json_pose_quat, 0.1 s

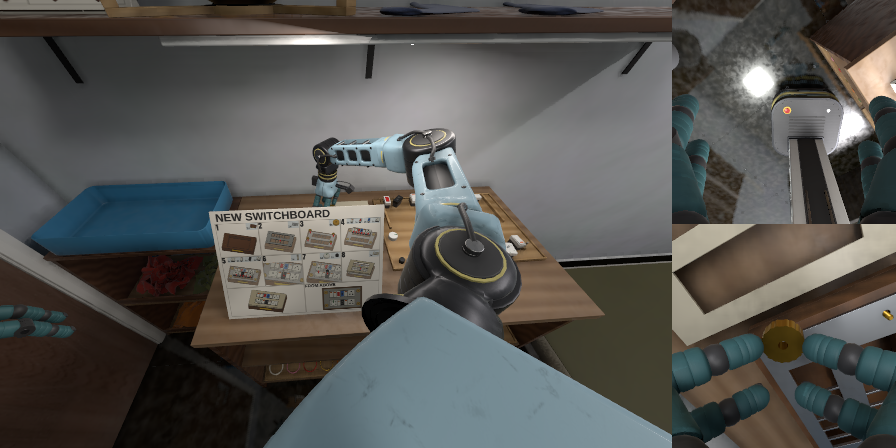R 477 -537 86, 4 1 -100, -25 97 0, 21, tips 19 -19 109, 19 18 108, -19 15 109, -19 -17 107. L 523 142 271, 0 0 -100, 0 -100 0, 112, tips 19 66 131, 19 -66 131, -19 -66 131, -19 66 131. Base. Head -54 46. Camera 101 -67 626, 40 -57 -72, -81 -58 0
{"right": {"position": [0.477, -0.537, 0.086], "rotation": [0.023, -0.127, 0.992, 0.002], "gripper": 0.021, "thumb": [0.019, -0.019, 0.109], "index": [0.019, 0.018, 0.108], "middle": [-0.019, 0.015, 0.109], "ring": [-0.019, -0.017, 0.107]}, "left": {"position": [0.523, 0.142, 0.271], "rotation": [0.001, -1.000, 0.000, 0.001], "gripper": 0.112, "thumb": [0.019, 0.066, 0.131], "index": [0.019, -0.066, 0.131], "middle": [-0.019, -0.066, 0.131], "ring": [-0.019, 0.066, 0.131]}, "base": [0.000, 0.000, 0.000], "head": [-0.949, 0.799]}

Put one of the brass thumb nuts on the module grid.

{"right": {"position": [0.514, -0.525, 0.079], "rotation": [0.025, -0.127, 0.992, 0.000], "gripper": 0.006, "thumb": [0.019, -0.017, 0.108], "index": [0.019, 0.016, 0.107], "ring": [-0.019, -0.017, 0.108]}, "left": {"rotation": [0.000, -1.000, 0.000, 0.001]}, "head": [-0.946, 0.799]}
